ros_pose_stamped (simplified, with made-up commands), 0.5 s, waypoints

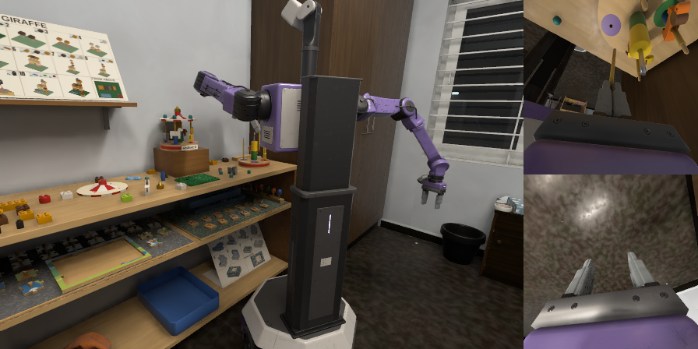R -12 -729 653, 0 0 -100, 100 7 0, 60. L 499 37 988, -32 -38 -87, 77 -64 0, 6. Base. Camera -932 563 1120, 90 -35 -24, -35 -93 3
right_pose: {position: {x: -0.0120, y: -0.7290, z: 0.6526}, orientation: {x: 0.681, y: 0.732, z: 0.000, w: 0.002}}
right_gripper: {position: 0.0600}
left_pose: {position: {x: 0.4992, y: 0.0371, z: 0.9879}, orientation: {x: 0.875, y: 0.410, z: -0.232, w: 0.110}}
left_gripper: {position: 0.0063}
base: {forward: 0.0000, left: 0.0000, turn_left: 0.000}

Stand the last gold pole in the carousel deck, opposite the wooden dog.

right_pose: {position: {x: -0.0150, y: -0.7290, z: 0.6518}, orientation: {x: 0.681, y: 0.732, z: 0.000, w: 0.002}}
left_pose: {position: {x: 0.4989, y: 0.0365, z: 0.9880}, orientation: {x: 0.875, y: 0.410, z: -0.232, w: 0.109}}
left_gripper: {position: 0.0003}
base: {forward: 0.0000, left: 0.0000, turn_left: 0.061}
